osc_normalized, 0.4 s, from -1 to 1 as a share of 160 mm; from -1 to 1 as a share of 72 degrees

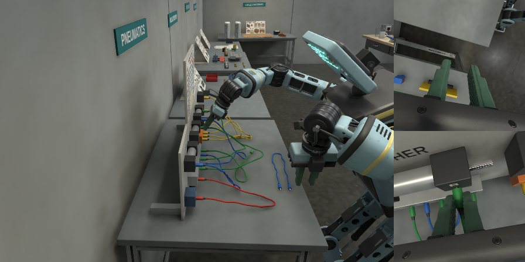R 701 -156 196, 55 0 -84, -1 -100 0, 13. L 407 413 277, 2 -25 -97, -100 -5 -1, 26. Base. Camera 655 1173 761, 6 -91 -40, -100 -6 -2

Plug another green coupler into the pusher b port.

[0.032, -0.005, -0.007, -0.002, -0.007, 0.000, 1.00, 0.000, 0.000, 0.000, 0.000, 0.000, 0.000, 0.52, -0.002, 0.000, 0.000]
